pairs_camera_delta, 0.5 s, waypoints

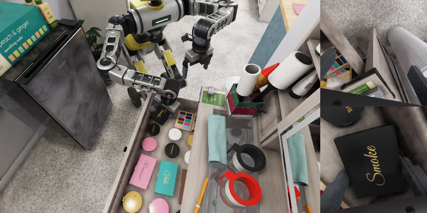R 15 24 867, -15 45 88, -80 -58 16, 79. L 163 -165 802, 1 56 83, 86 -42 28, 110. Camera 1397, -1 -56 -83

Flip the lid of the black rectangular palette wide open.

R: position x=+1 y=-1 z=-3 rotation rx=+4.5 ry=-8.9 rz=+1.9 grip=-9 | L: position x=+0 y=+0 z=+0
